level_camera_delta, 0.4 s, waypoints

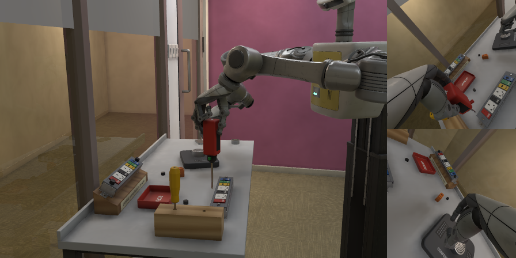R 67 393 1630, -4 99 13, -94 0 -35, 8, tips 17 33 122, 19 68 124, 7 47 80, -11 43 71. L 50 244 1141, 0 100 0, 87 0 -49, 36, tips 14 -23 134, 26 -76 135, 7 -76 136, -11 -47 60. Base. Camera 1325, 0 21 98, 100 2 0

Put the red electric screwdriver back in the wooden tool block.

R500500500500500500499t500500500i500500500m500500500r500500500 L477500405499469500485t503472492i499514496m500514495r500501500 B500500500
